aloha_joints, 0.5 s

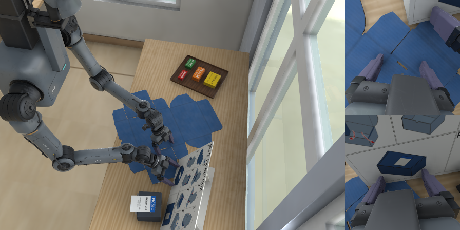R joints 14 7 -26 75 18 -41 18, 648 -180 809, 76 -8 -64, -10 -99 0, 94. L joints 23 -8 -26 67 -11 -68 9, 579 -28 799, 33 -19 -92, -50 -87 0, 94. Torso joints 475. Base. Camera 682 -871 2324, -5 57 -82, 99 15 4
[0.394, -0.138, -0.450, 1.169, -0.193, -1.183, 0.152, 1.00, 0.253, 0.126, -0.455, 1.312, 0.310, -0.715, 0.312, 1.00, 0.475, 0.000, 0.000, 0.000]

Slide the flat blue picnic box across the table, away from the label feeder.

[0.393, -0.135, -0.459, 1.152, -0.186, -1.169, 0.153, 1.00, 0.338, 0.105, -0.418, 1.192, 0.243, -0.682, 0.327, 1.00, 0.474, 0.000, 0.000, 0.000]
